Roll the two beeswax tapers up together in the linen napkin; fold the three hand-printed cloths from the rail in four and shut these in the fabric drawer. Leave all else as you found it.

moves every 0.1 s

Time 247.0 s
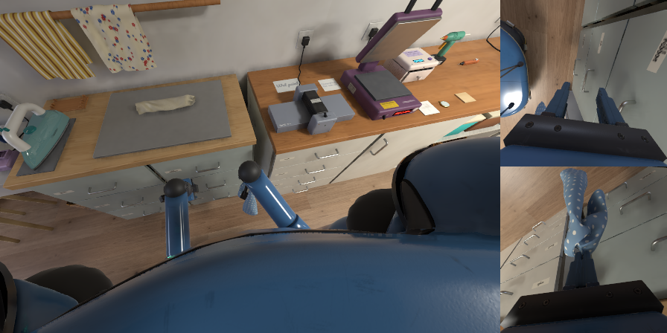C562 R499682332505593537401500512002e547655256 L427698320493595530478469592050e443655224

R500480500e500480500 L500480500e500480500
R500480500e501480499 L500480500e500480500
R500479500e500480500 L500479500e500480500
R500479499e500480500 L500479499e500480500
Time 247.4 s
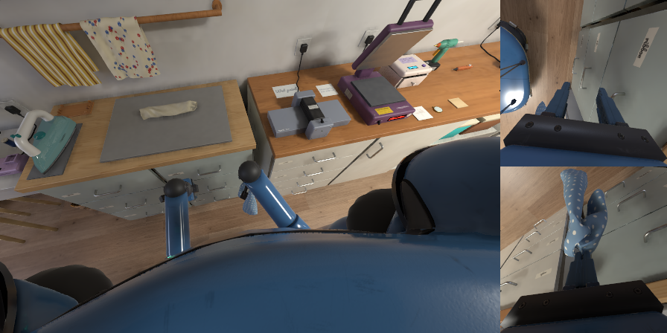C562 R499681332505593537401500512002e547656256 L427698320493595530478469592050e443656224

R500480500e500480500 L500480500e500480499
R500481500e501480499 L500481500e500480500
R500479500e500480500 L500480500e500480500
R500479500e500480500 L500480500e500480500
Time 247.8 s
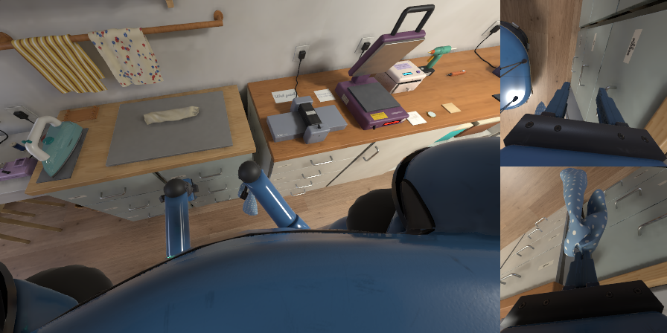C562 R499682332505593537401500512002e547655256 L427698319493595530478469592050e443655224

R500481500e500480499 L500480500e500480500
R500480500e500480500 L500479500e500480500
R500480500e500480500 L500480500e500480500
R500479500e500480500 L500480500e500480500
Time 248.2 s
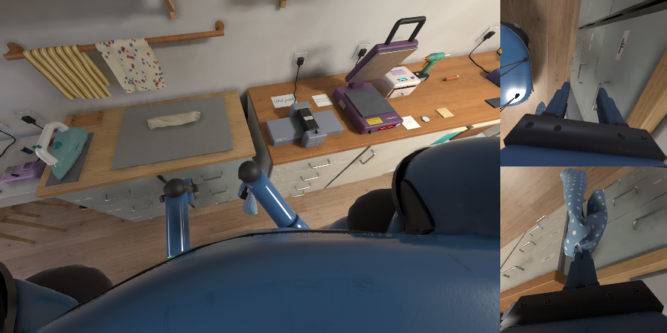C562 R499682332505593537401500512002e547655256 L427699320493595530478469592050e443655224

R500479500e500480500 L500479500e500480500
R500480500e501480499 L500480500e500480499
R500479500e500480500 L500479499e500480500
R500479499e500480500 L501479499e500480500
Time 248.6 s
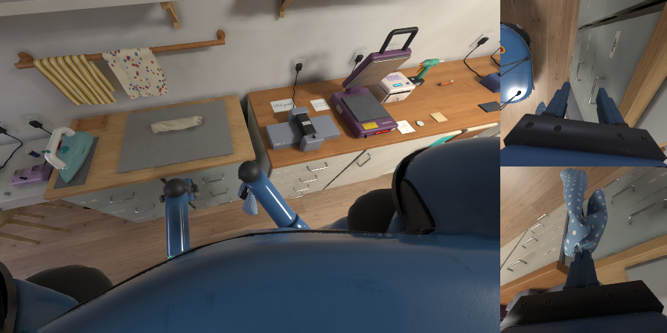C562 R499681332505593537401500512002e547656256 L427698319493595530478469592050e443656223

R500480500e501480499 L500480500e500480500
R501480500e501480499 L500481500e500480500
R500480500e500480500 L500480500e500480500
R500480500e500480500 L500480500e500480500
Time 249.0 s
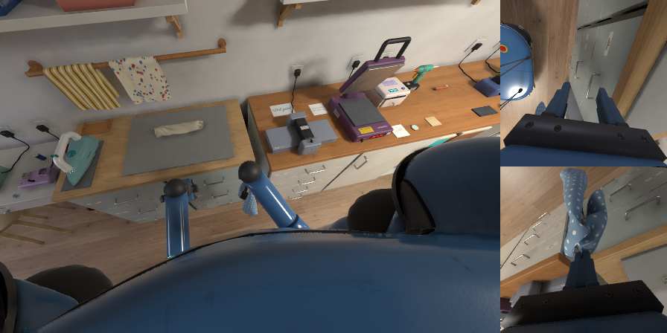C562 R499682332505593537401500512002e547656256 L427699319493595530478469592050e443656223

R500480500e500480500 L500480500e500480500
R500480500e500480500 L500480500e500480500
R500481500e501480499 L500480500e500480500
R500483500e501480499 L500483500e500480499
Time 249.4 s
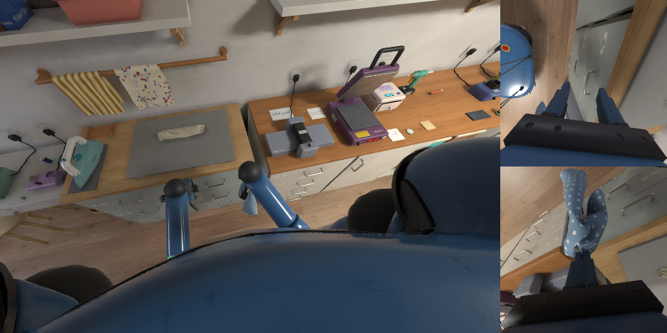C562 R499682332505593537401500512002e547656256 L427699319493595530478469592050e443656223

R500486499e502481498 L500487500e500481499
R500490499e501487499 L500490500e500487499
R500494500e501493499 L500493500e500493500
hold
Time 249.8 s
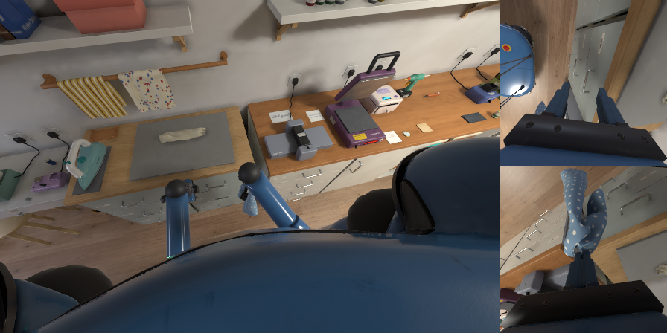C562 R499684332505593537401500512002e548655255 L427700319493595530478469592050e443655223

hold
hold
R500498500
hold
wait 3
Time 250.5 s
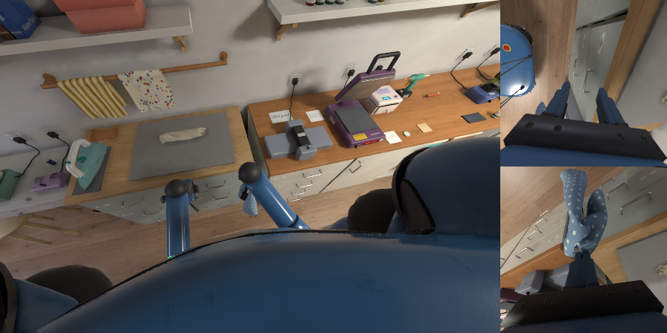C562 R499683332505593537401500512002e548655255 L427700319493595530478469592050e443655223

R499494503502499500500 L502497502500500496510
R497487506504497500500 L504493504500500492500
R495481508505495501500 L504490506501501489500
R494477509506494501500 L506488507501501486500
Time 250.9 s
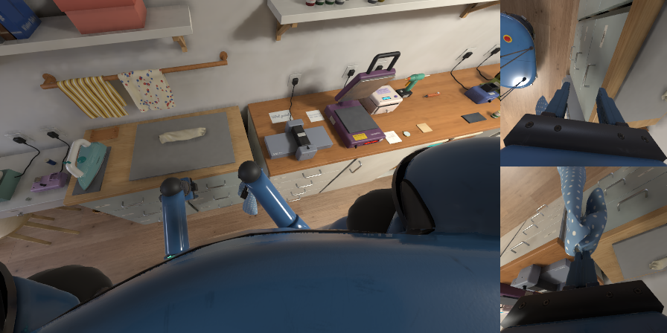C562 R498680334504591540400500509002e547655256 L428698321501595530476471592050e443655226

R493474511507494501500 L507486509501501484500
R493473512507493501500 L507485509501501482500
R493472512507493501500 L507484509501501482500
R493472512508493501500 L507484509501501482500
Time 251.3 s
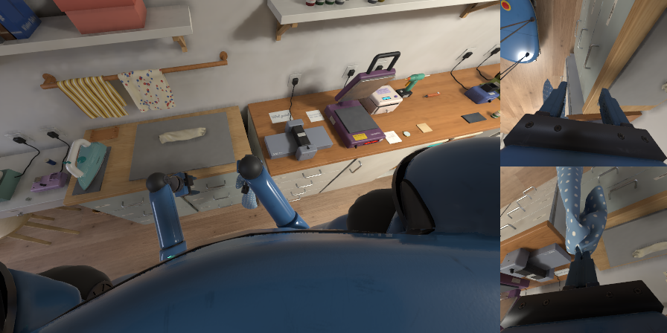C562 R495667340496586551400497497002e545655259 L432691325528590532469477592060e441655233

R493472512508493500500 L507484509501501482500
R493472512508493500500 L507483509501501482500
R492471512508492501500 L507483509501501482500
R493471512507492501500 L507483509501501482500
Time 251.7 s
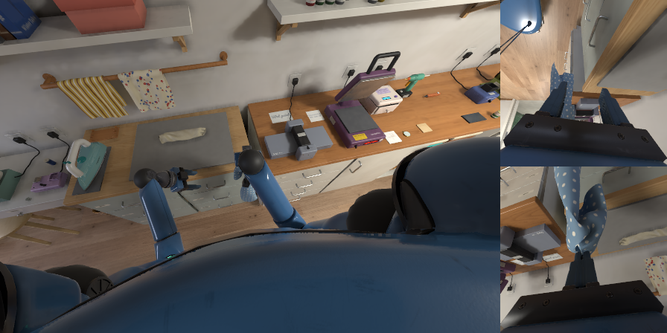C562 R492654345489579560401498486002e541655262 L435684329553578533465485593060e438655239

R493471512507493501500 L507483509501501483500
R492472511508493501500 L506483508501501483500
R492472511508492502500 L506482509501501482500
R493472511508492501500 L506482508502501482500
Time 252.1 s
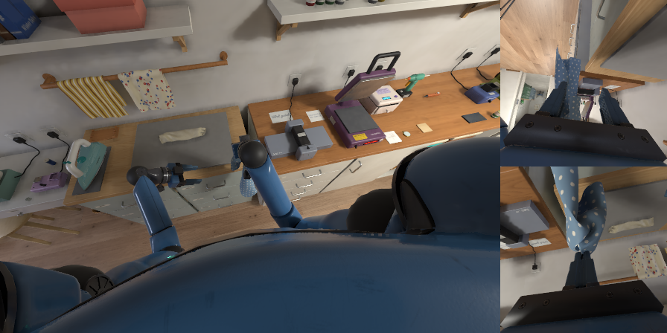C562 R488641350481572567403498474002e538654267 L438676333572561533464493593060e434654245

R494474510507494501500 L505483507501501484500
R494478508506495501500 L504485507501501486500
R495483507505496501500 L503489505501501490500
R497489504503497500500 L502493503501500493500
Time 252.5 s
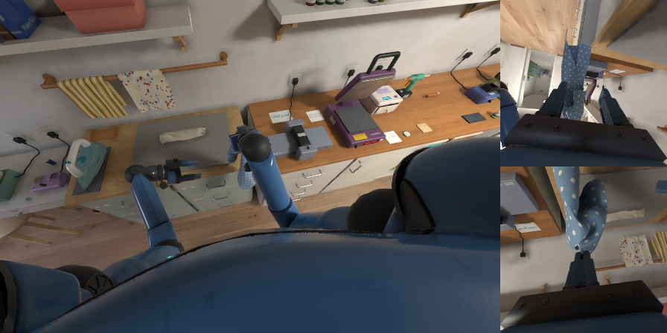C562 R486632354474565572406500466002e535653271 L439670336584544532464499593060e431653249

R499494502501498500500 L501496502
L500499500500500499500
hold
hold
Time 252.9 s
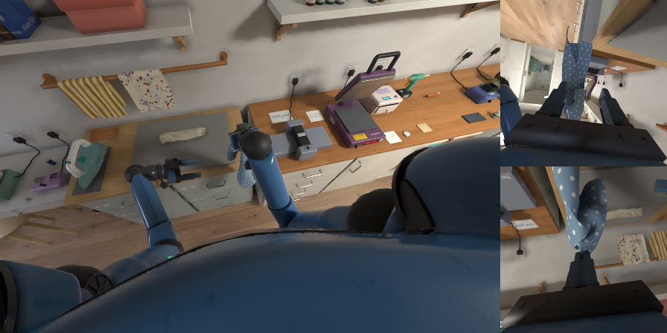C562 R485630355473564572406500465002e534653272 L439669336585541533464500593060e431653249

hold
hold
hold
hold
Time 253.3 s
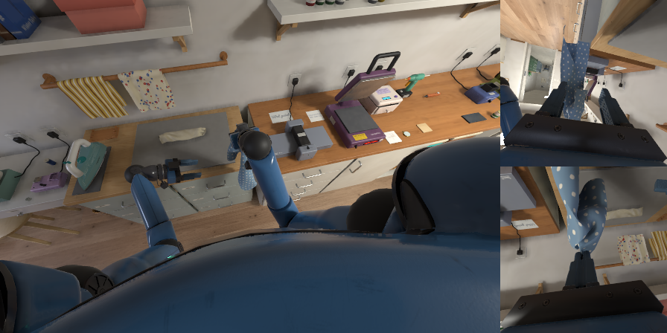C562 R485630355473564572406500465002e534653272 L440669336585541533464500593060e431653249

hold
hold
hold
hold
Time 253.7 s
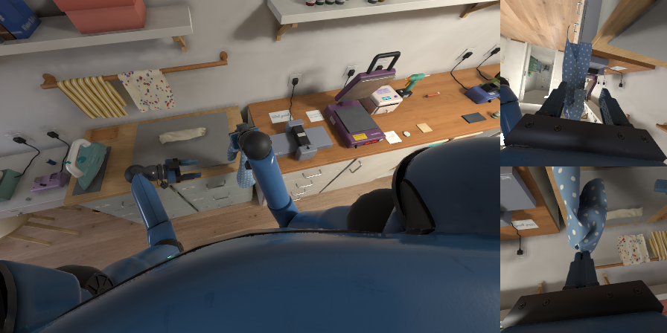C562 R485630355473564572406500465002e534653272 L440669336585541533464500593060e431653249

hold
hold
hold
hold
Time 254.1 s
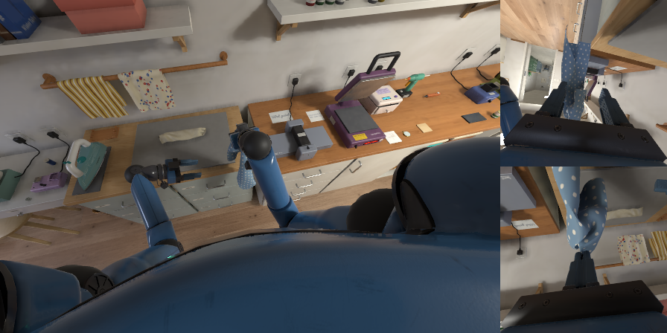C562 R485630355473564572406500465002e534653272 L440669336585541533464500593060e431653249

hold
hold
hold
hold
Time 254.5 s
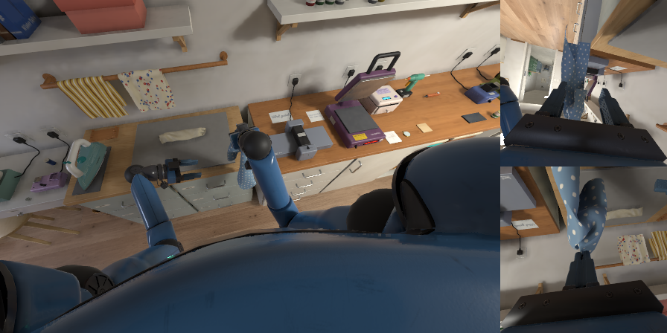C562 R485630355473564572406500465002e534653272 L440669336585541533464500593060e431653249

hold
hold
hold
hold
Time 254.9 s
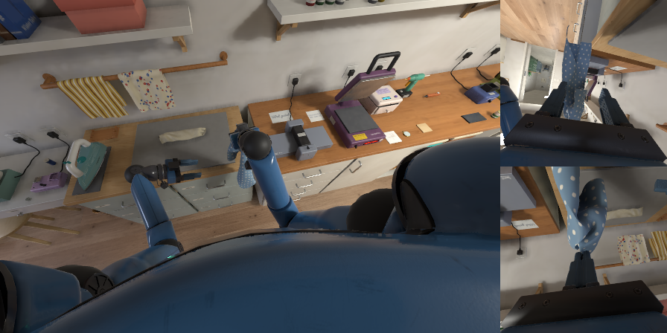C562 R485630355473564572406500465002e534653272 L440669336585541533464500593060e431653249

hold
hold
hold
hold
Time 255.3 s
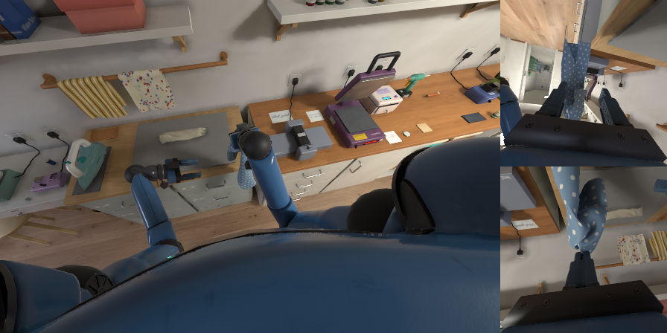C562 R485630355473564572406500465002e534653272 L440669336585541533464500593060e431653249

hold
R499494500501496500500 L499496502
R498488500501491501500 L499493503500501500500
R496484501501487501500 L498490504500502499500
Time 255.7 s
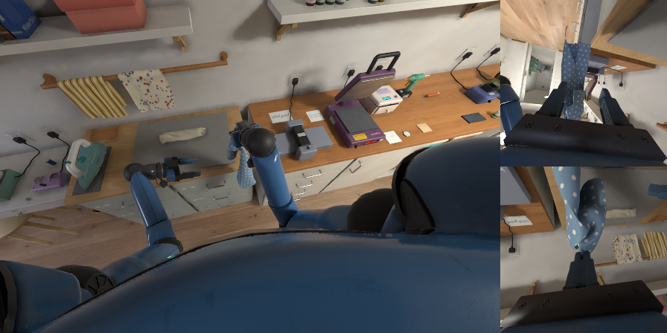C562 R485627355466563570410500456002e534653273 L439667337586541532465500594060e430652250

R495481502502485501500 L497488506500502499500
R494479503502484502500 L497487507500502499500
R493480503502482502500 L497488506500502499500
R493483503502481501500 L497489506501502499500
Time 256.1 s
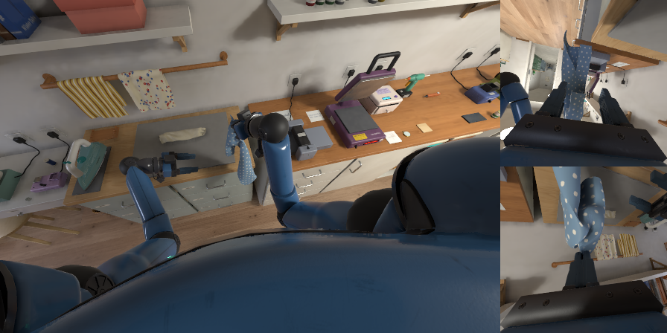C562 R482618356448560560424500434002e533650281 L438662340587539529468500595060e428651255

R493486504502482501500 L498490505501503499500
R493490504501482502500 L499491505500503499500
R492494504501481502500 L499493505500502499500
R492495504501481502500 L499494506500501499500
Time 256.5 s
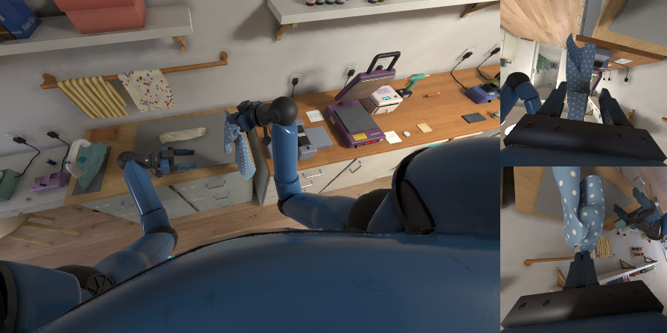C562 R479615358433558546443500418002e534648290 L437659342589538526471500596060e425649259

R492495505501482503500 L499494505500501499500
R491496506500482503500 L499494504500502499500
R491497506500482502500 L499495505501502499500
R491497507501482502500 L500496505
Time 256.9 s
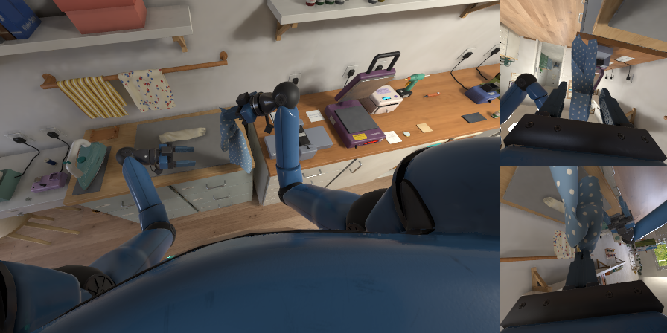C562 R474613361420555523472499404002e535644298 L437656345590536524474500597060e424648262

R490497508501481503500 L500496504500501499500
R490497508500481503500 L500496504500502499500
R490498509501482502500 L500496504
R491498509501484502500 L501498504500501500500
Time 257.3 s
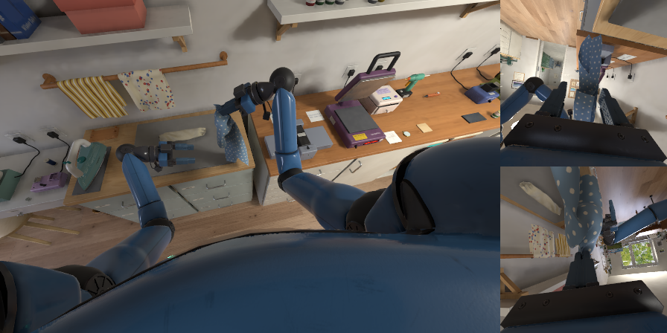C562 R470612364414552502497500400002e534638308 L437655346591535523476500597060e423647265

R492499507500487502500 L501499503500501499500
R494499505500490501500 L501499501500501499500
R496499503501493501500 L500499500
R498499502 L500499500
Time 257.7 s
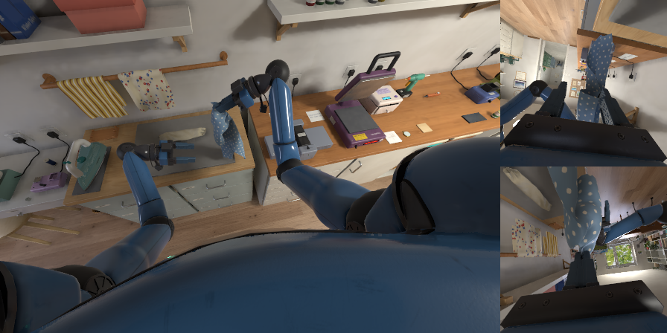C562 R467612367414550489513500401002e533633314 L437654347591534521477501597060e422646266

R500499500500499500500
hold
hold
R500500500
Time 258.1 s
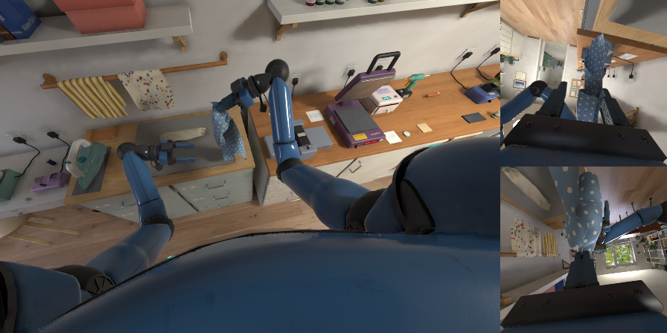C562 R467612367414550488514500401002e532633314 L437654348591534521477501597060e422646266

hold
hold
hold
hold
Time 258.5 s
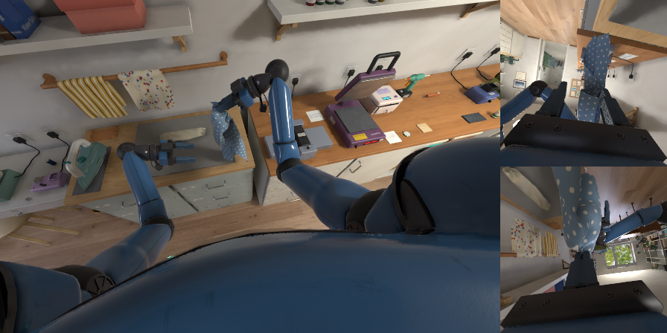C562 R467612367414550488514500401002e532633314 L437654348591534521477501597060e422646266

hold
hold
hold
hold
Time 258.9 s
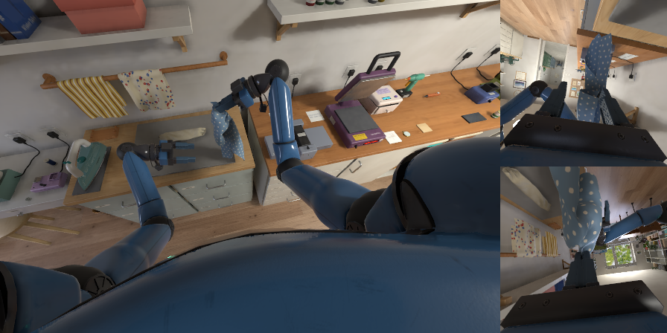C562 R467612367414550488514500401002e532633314 L437654348591534521477501597060e422646266

hold
hold
hold
hold
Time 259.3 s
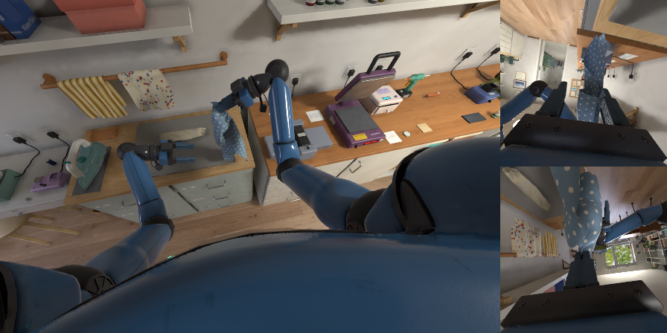C562 R467612367414550488514500401002e532633314 L437654348591534521477501597060e422646266

hold
hold
hold
hold
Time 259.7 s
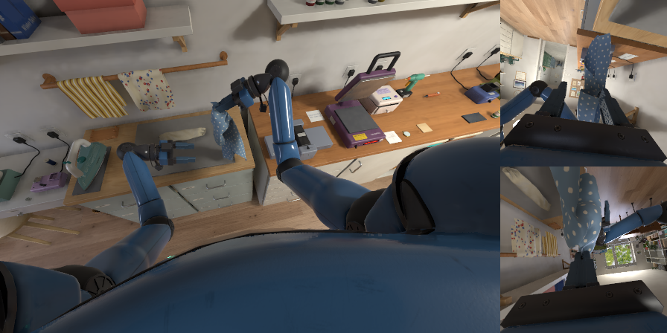C562 R467612367414550488514500401002e532633314 L437654348591534521477501597060e422646266

hold
hold
hold
hold
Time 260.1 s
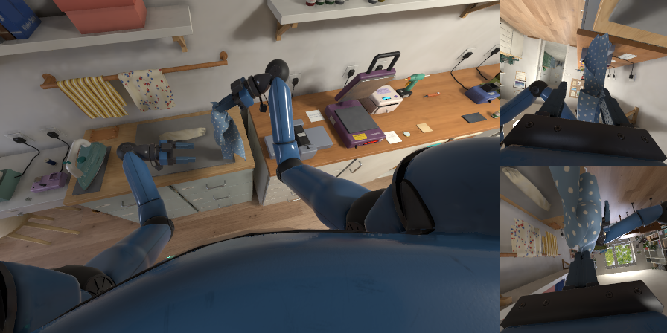C562 R467612367414550488514500401002e532633314 L437654348591534521477501597060e422646266

hold
hold
hold
hold
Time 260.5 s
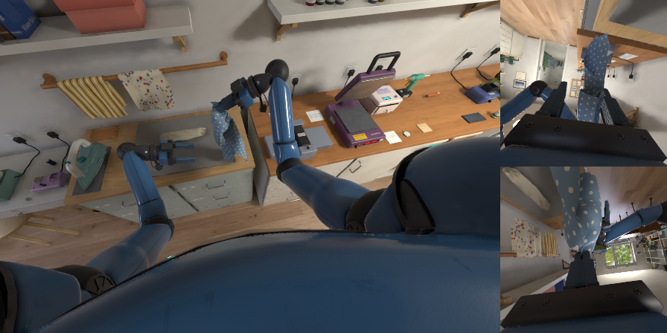C562 R467612367414550488514500401002e532633314 L437654348591534521477501597060e422646266

hold
hold
hold
hold
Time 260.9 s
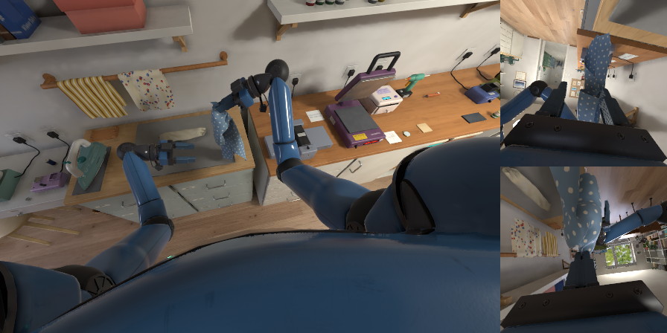C562 R467612367414550488514500401002e532633314 L437654348591534521477501597060e422646266

hold
hold
hold
hold
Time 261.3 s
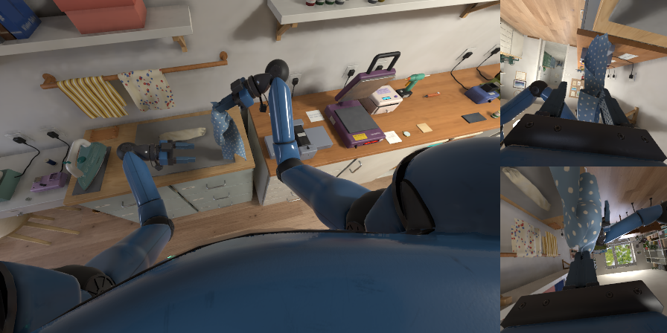C562 R467612367414550488514500401002e532633314 L437654348591534521477501597060e422646266

hold
hold
hold
hold
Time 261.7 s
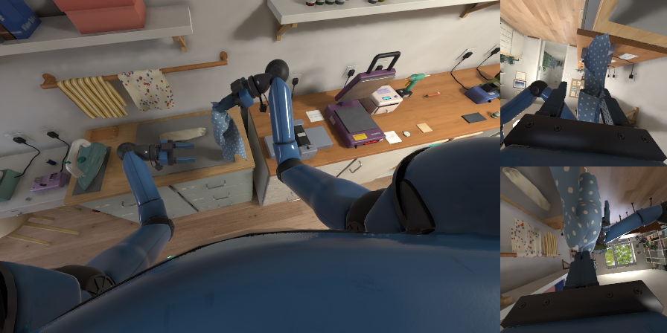C562 R467612367414550488514500401002e532633314 L437654348591534521477501597060e422646266

hold
hold
hold
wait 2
B504504500
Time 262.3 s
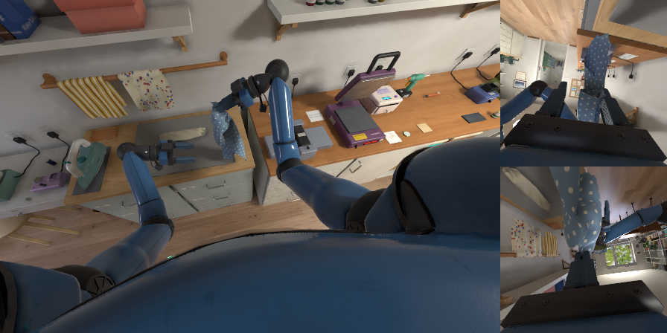C562 R467612367414550488514500401002e532633314 L437654348591534521477501597060e422646266

B511511500
B518517500
B523522500
B526526501
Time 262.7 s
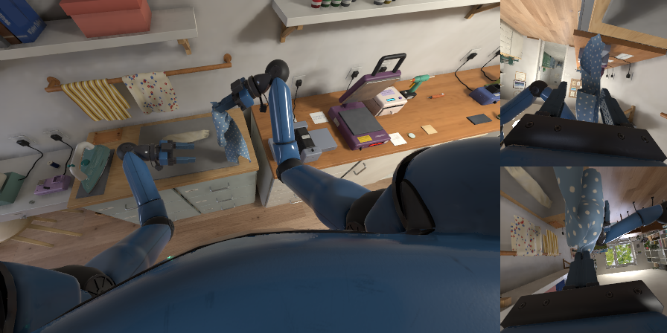C561 R467611367414549488514501401002e529633316 L436654348591535522477500597060e419646268

B528527501
B528527500
B525525500
B522521500
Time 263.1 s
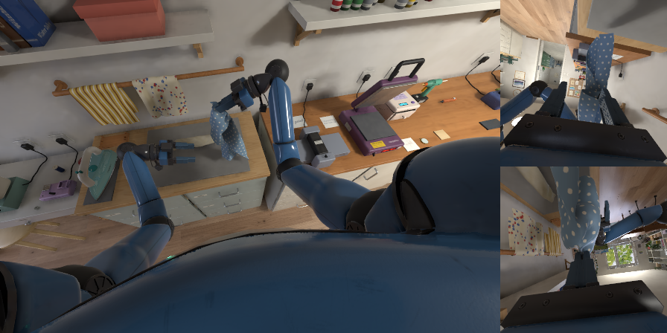C562 R467612367414550488514500401002e533633314 L437655347592534521477501597060e423646265

B517516500
B512512500
hold
hold
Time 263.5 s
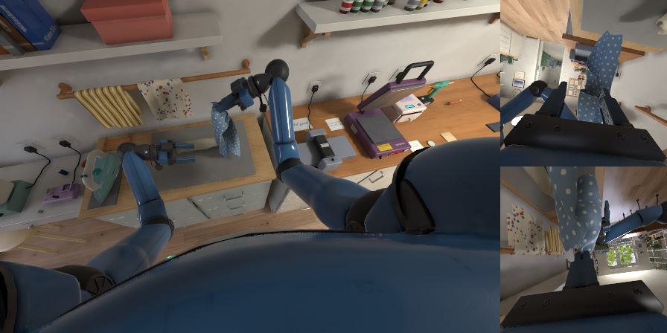C562 R467612367414550488514500401002e534633313 L437655347592534521477501597060e423646265

hold
hold
hold
hold
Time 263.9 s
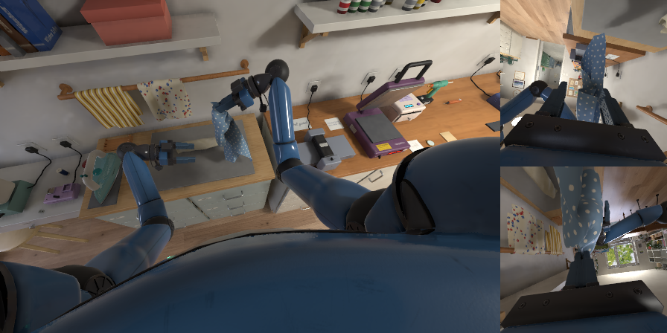C562 R467611367414550488514500401002e532633315 L437654348591535521477500597060e421646267

hold
hold
hold
hold
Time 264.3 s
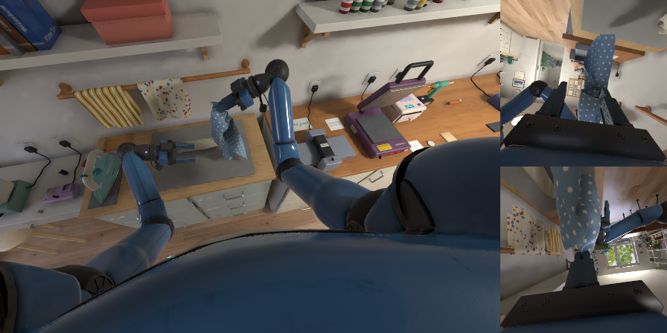C562 R467612367414550488514500401002e533633314 L437655347591534521477501597060e423646266

hold
hold
hold
hold
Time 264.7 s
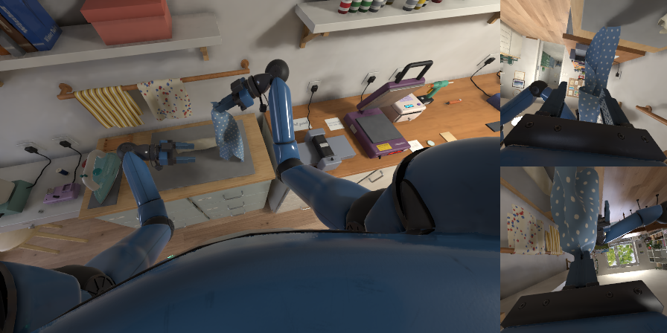C562 R467612367414550488514500401002e532633314 L437654348591534521477501597060e422646266

hold
hold
hold
hold
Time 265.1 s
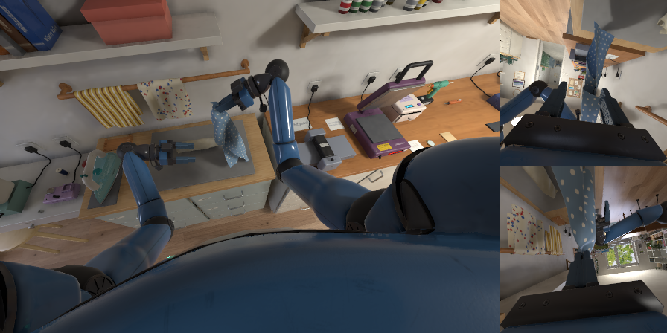C562 R467612367414550488514500401002e532633314 L437654348591534521477501597060e422646266

hold
hold
hold
hold
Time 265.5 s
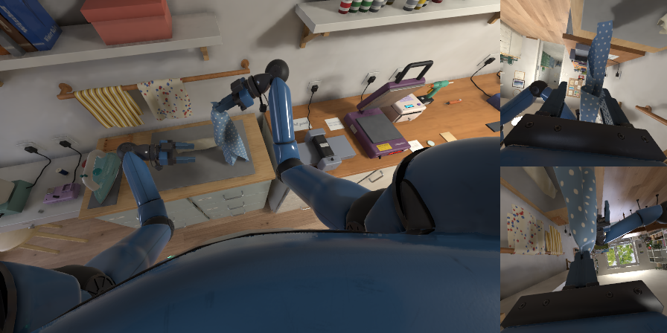C562 R467612367414550488514500401002e532633314 L437654348591534521477501597060e422646266

hold
hold
hold
hold
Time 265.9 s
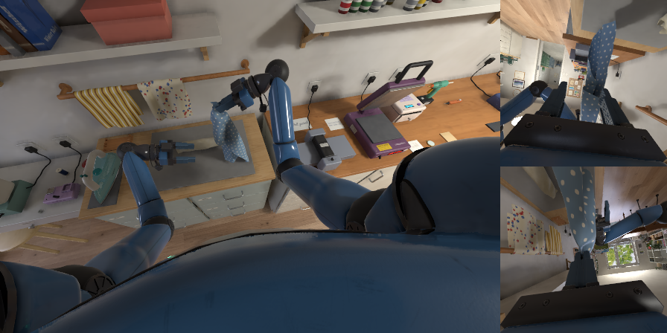C562 R467612367414550488514500401002e532633314 L437654348591534521477501597060e422646266

hold
hold
hold
hold
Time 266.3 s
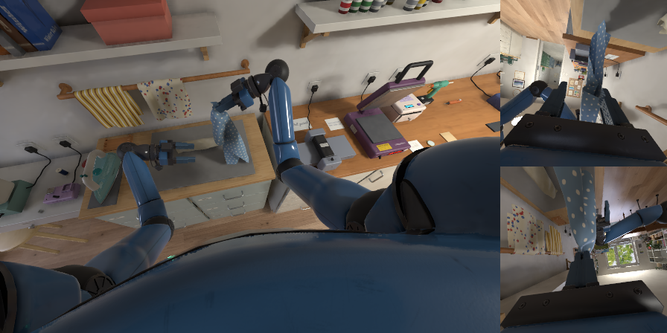C562 R467612367414550488514500401002e532633314 L437654348591534521477501597060e422646266

hold
hold
hold
hold
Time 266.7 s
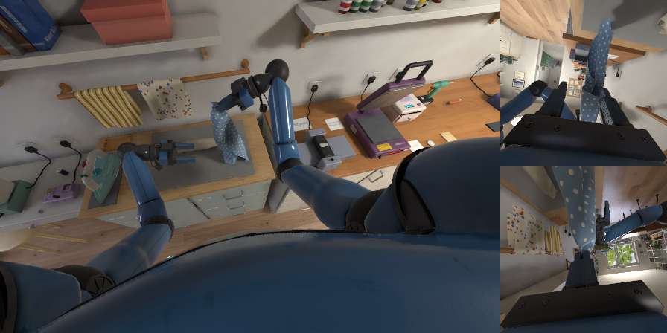C562 R467612367414550488514500401002e532633314 L437654348591534521477501597060e422646266

hold
hold
hold
hold
